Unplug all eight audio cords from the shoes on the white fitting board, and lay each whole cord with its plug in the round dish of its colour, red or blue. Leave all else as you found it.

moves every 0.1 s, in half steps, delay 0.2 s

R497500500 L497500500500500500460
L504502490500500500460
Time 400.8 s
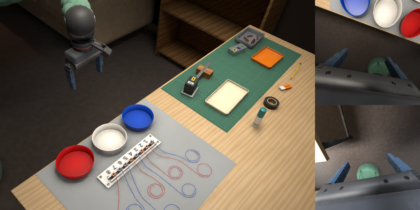C546 R375670295500600500440500420110e254633268 L455662433500600500440500420110e407625548

L511504472500500500460
L522506447500502500460
L534510427500504500460
L542512412500504497460e530486401
R496500499 L546514405500504497478e526486396
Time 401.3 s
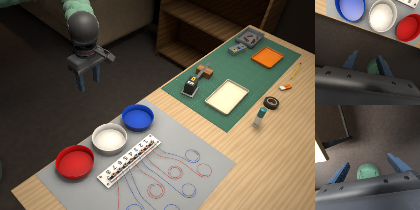C546 R375670295500600500440500420110e254633268 L459664424499600500439500420045e409624542

R496500499 L547512403498504499500e526492388
L546514405e523500385
L546516405500504497500e517502385
R497500500 L547514403500504497500e514504377
L544512406498504499500e509506376
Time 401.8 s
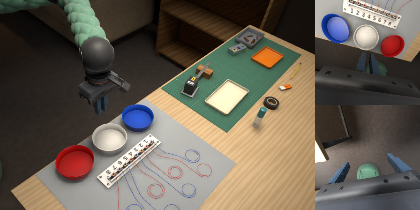C546 R375670295500600500440500420110e254633268 L472668399499600500437500422012e416622515

R499500502 L542512409498504499500
L536512425
L525508450500502497500
L512502474
L504500490
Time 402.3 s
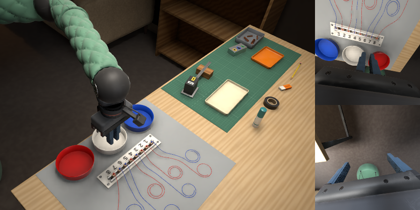C546 R375670295500600500440500420110e254633268 L484671376499600500434500424012e418623485

L500500500
hold
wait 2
R499500502
L499498504
L497498503
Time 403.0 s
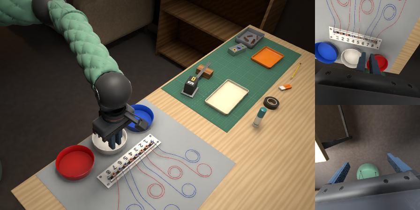C546 R375670295500600500440500420110e253633268 L485671373500600500434500425012e418624480

hold
hold
L497502500
L497514495
L496530486
L497554473e501524462
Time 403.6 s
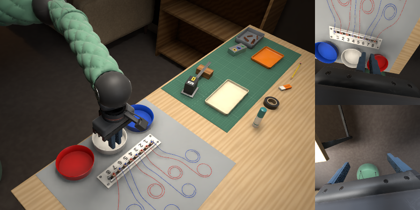C546 R375670295500600500440500420110e253633268 L485672373500600500434500425012e418624481

L496568465e500530457
L495574469e503538457
L496566478e502538467
L498552487e500530479
L498536496
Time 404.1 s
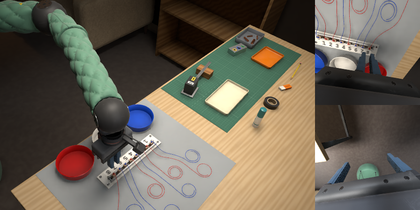C546 R375670295500600500440500420110e254634268 L484690365500600500434500425012e418632473

L497528500
R499500502 L499524502
L499514502
L499504502
hold
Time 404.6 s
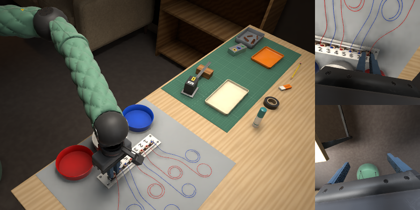C546 R375670295500600500440500420110e253633268 L484697364500600500434500425012e419635472

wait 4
L497500500
hold
hold
hold
L499498502500500500488
hold
hold
hold
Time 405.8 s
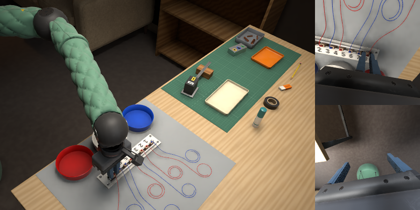C546 R375670295500600500440500420110e254633268 L484698364500600500434500425005e419636472

L499496502
L499492502
L497482500
L497468500
L499452502
L499438502e494472482
L499420502e492464482
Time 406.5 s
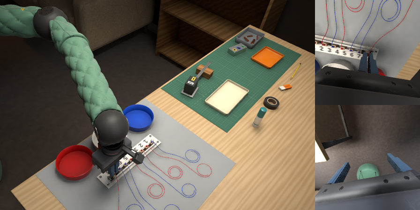C546 R375670295500600500440500420110e253633268 L484693364500600500434500425005e418633473

L497400500e490462481
L497394500e488460477
L497392500e487458473
L499394502e484458473
L499394502e483460467
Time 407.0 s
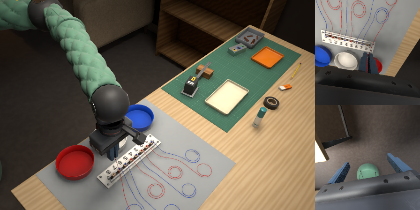C546 R375670295500600500440500420110e254633268 L484671364500600500434500425005e416624471

L497390500e480456462
L497394500e478458458
L497394503e477458456
L496392502e472458452
L488394505e473458458
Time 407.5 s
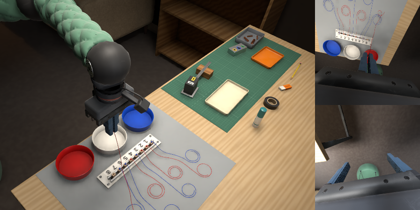C546 R375670295500600500440500420110e254633268 L484642364500600500434500425005e412611465

L477400509e475458471
L466408515e482460493
L452424519e491468513
L445444521e496476529
L444462523e500482537
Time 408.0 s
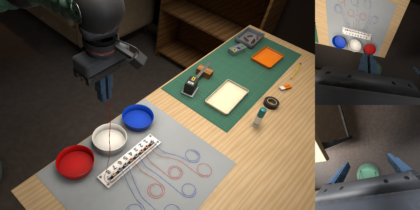C546 R375670295500600500440500420110e254633268 L480614366500600500434500425005e406598461

L442476524
L441488523
L441498523
L442502521
L449500519e500492534
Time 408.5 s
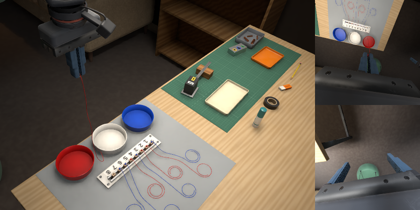C546 R375670295500600500440500420110e254633268 L464604371501600500434501425005e406592475

L456500517e492478528
L468498512e490480518
L482500506e496492502
L495518503e506508500
L499548504e513522506
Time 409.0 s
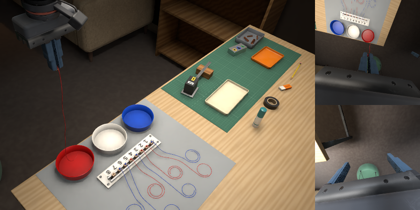C546 R375670295500600500440500420110e254634268 L452604375501600500434500425005e405588486

L501568508e517532514
L501572508e518534513
L499572507e518534513
L499572507e516534512
L500572506e515534510
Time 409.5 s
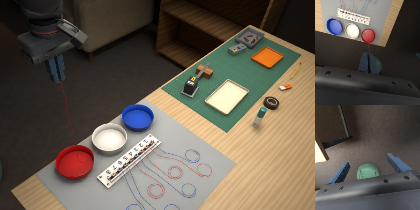C546 R375670295500600500440500420110e254634268 L452617377500600500434500425005e408593491

L500570506e513534509
L500556506e512528505
L499524504
hold
hold
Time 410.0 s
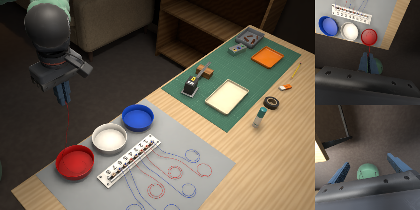C546 R375670295500600500440500420110e254634268 L453635378500600500434500425005e412601496

hold
hold
hold
hold
hold
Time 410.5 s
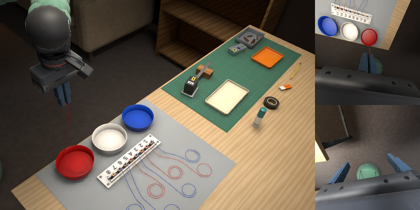C546 R375670295500600500440500420110e254633268 L452636378500600500434500425005e412602496

hold
hold
hold
L497530503
L497560503
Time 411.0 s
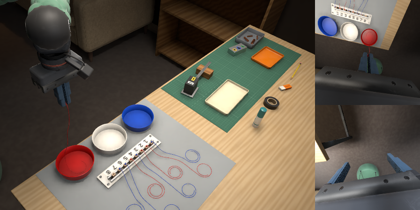C546 R375670295500600500440500420110e254633268 L452636378500600500434500425005e412602496

L496574505e510530506
L493572502e510528504
L489570501e510530501
L490572499e510532501
L491572498e510532498
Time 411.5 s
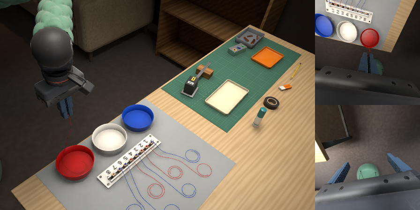C546 R375670295500600500440500420110e254633268 L452650378500600500434500425005e414607498

L488572495e511532491
L487572494e509532492
L487572494e509530489
L490572496e509532489
L491570498e508532494
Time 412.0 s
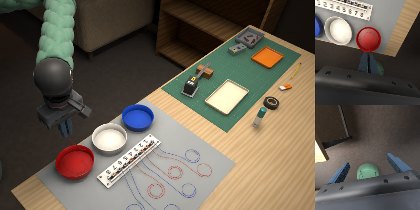C546 R375670295500600500440500420110e254633268 L449670377500600500434500425005e416615499

L492570501e508532494
L492570501e508532491
L492572501e507532492
L490566502
L493548502
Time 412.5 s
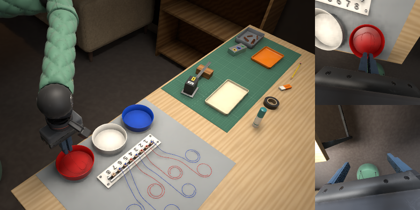C546 R375670295500600500440500420110e254633268 L447690377500600500434500425005e418623499

L496526502
L499512502
L499504502
hold
hold
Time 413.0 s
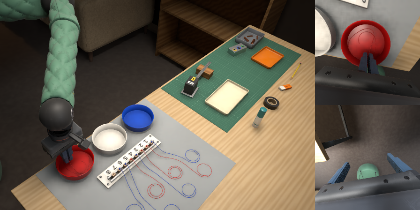C546 R375670295500600500440500420110e254633268 L446701377500600500434500425005e419628499

L499500502500500500510
L499500502500500500507
hold
hold
L497490500
L497474500
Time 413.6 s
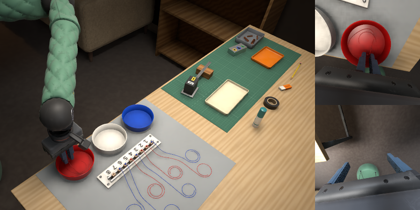C546 R375670295500600500440500420110e254634268 L446701377500600500434500425012e419628499

L506456500
L517440499e496476486
L539446491e497480476
L568470485e500498460
L588494484e503514447
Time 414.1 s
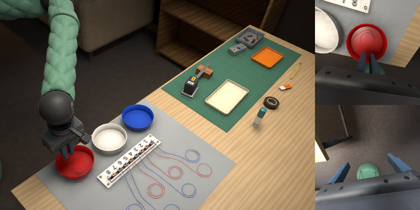C546 R375670295500600500440500420110e254633268 L448692377500600500434500425012e418624499

L594502483e503518442
L595502482e501516435
L595502482e499518428
L588508484e496522431
L576516486e497528434
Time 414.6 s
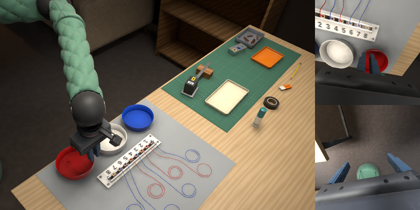C546 R375670295500600500440500420110e254633268 L474688371499600500434500425012e418626483

L550524491e498526448
L525530495
L507526498
L500524503
L499520502
